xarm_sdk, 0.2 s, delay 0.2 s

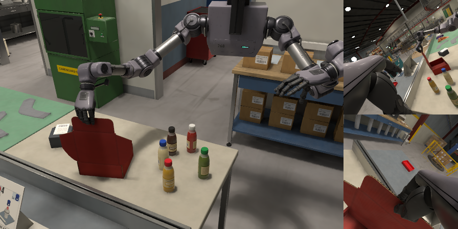R 588 -583 326, 0 1 -100, 98 19 0, 0, tips 15 39 124, 21 51 126, 5 51 124, -11 49 122, -28 47 109. L 533 226 503, 8 -44 -89, -34 83 -44, 96, tips 15 12 123, 26 -105 124, 5 -106 125, -16 -106 122, -40 -102 103. Base. Camera 1575 4 966, -85 -19 -49, -22 98 -1
right.set_servo_cartesian([587.8, -582.6, 326.1, -179.9, -0.5, 100.7])
right.set_gripper_position(0)
right.move_thumb(15.1, 38.9, 124.1)
right.move_index(20.7, 51.0, 125.8)
right.move_middle(5.0, 50.6, 124.0)
right.move_ring(-10.9, 48.6, 121.6)
right.move_little(-28.1, 47.3, 108.9)
left.set_servo_cartesian([533.1, 225.9, 502.6, -153.6, -4.7, -159.8])
left.set_gripper_position(850)
left.move_thumb(15.0, 12.0, 123.1)
left.move_index(25.9, -105.5, 124.4)
left.move_middle(5.0, -106.2, 125.3)
left.move_ring(-16.1, -106.4, 121.7)
left.move_little(-39.7, -102.0, 103.2)
base.move(0.0, 0.0, 0.0)

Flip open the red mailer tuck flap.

right.set_servo_cartesian([590.4, -632.4, 326.7, -179.9, -0.3, 83.5])
right.set_gripper_position(4)
right.move_thumb(20.0, 72.2, 106.8)
right.move_index(18.7, 28.1, 114.8)
right.move_middle(5.0, 45.7, 121.7)
right.move_ring(-10.9, 43.7, 119.1)
right.move_little(-28.2, 46.7, 108.7)
left.set_servo_cartesian([533.2, 225.9, 502.6, -153.6, -4.7, -159.8])
left.move_index(25.9, -105.4, 124.4)
